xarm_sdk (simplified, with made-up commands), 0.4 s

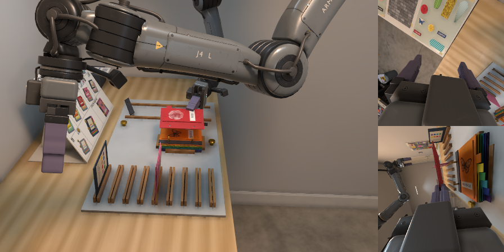R 144 -235 941, 70 70 -16, -6 -17 -98, 4. L 635 266 1177, 25 28 -93, -12 -94 -31, 94. Base. Camera 657 779 1496, -39 -78 -48, -90 43 4
right.set_servo_cartesian([144.3, -235.1, 941.1, -99.2, -4.5, -44.3])
right.set_gripper_position(34)
left.set_servo_cartesian([634.7, 266.4, 1177.3, -161.5, -11.7, -10.9])
left.set_gripper_position(850)
base.move(0.0, 0.0, 0.0)

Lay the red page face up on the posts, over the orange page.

right.set_servo_cartesian([144.4, -236.2, 930.8, -99.5, -3.5, -45.8])
right.set_gripper_position(0)
left.set_servo_cartesian([634.7, 265.9, 1176.9, -161.5, -11.7, -10.9])
base.move(0.0, 0.2, 0.0)
